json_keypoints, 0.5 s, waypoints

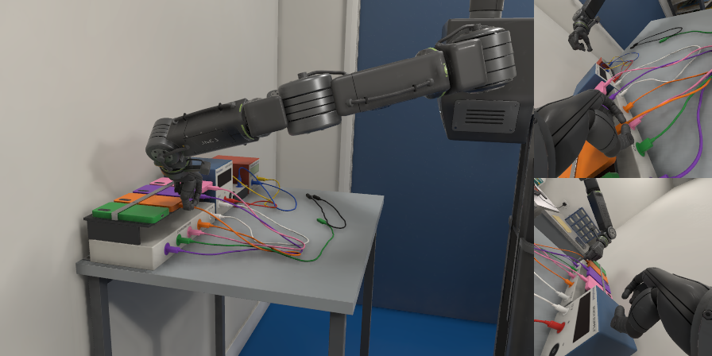R 645 -138 1013, 37 46 -81, 22 80 56, 7, tips 15 26 90, 15 53 92, 6 36 62, -9 34 55, -18 33 50. L 633 192 918, 7 -7 -100, -4 100 -8, 0, tips 16 -31 90, 16 -46 93, 6 -38 53, -8 -36 47, -18 -35 43. Base. Camera 178 1184 1255, 27 -93 -24, -96 -28 1
{"right": {"points": [600.6, -193.2, 1109.6, 642.2, -148.7, 1005.4, 647.9, -127.4, 1020.2], "thumb": [14.7, 25.6, 90.4], "index": [14.7, 53.0, 91.8], "middle": [5.6, 36.4, 62.3], "ring": [-8.5, 34.1, 55.2], "little": [-18.3, 33.2, 49.6]}, "left": {"points": [624.9, 200.8, 1037.4, 632.5, 201.9, 917.3, 633.3, 182.0, 918.8], "thumb": [16.1, -31.2, 90.5], "index": [15.7, -46.4, 92.5], "middle": [5.8, -37.6, 53.5], "ring": [-8.3, -36.4, 47.4], "little": [-18.5, -35.3, 43.1]}, "base": [0.0, 0.0, 0.000]}

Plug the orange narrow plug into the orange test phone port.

{"right": {"points": [512.5, -213.9, 1060.7, 563.7, -206.4, 951.7, 574.0, -183.9, 961.3], "thumb": [14.4, 25.8, 90.9], "index": [14.5, 53.6, 92.1], "middle": [5.6, 36.5, 62.0], "ring": [-8.5, 34.1, 55.3], "little": [-18.2, 33.2, 49.3]}, "left": {"points": [619.2, 199.6, 1048.0, 626.6, 204.1, 927.6, 627.9, 177.3, 929.7], "thumb": [15.6, -26.5, 90.5], "index": [14.2, -54.5, 91.9], "middle": [5.8, -37.6, 58.4], "ring": [-8.2, -34.7, 51.5], "little": [-18.0, -33.7, 46.8]}, "base": [-0.3, 0.5, 0.001]}
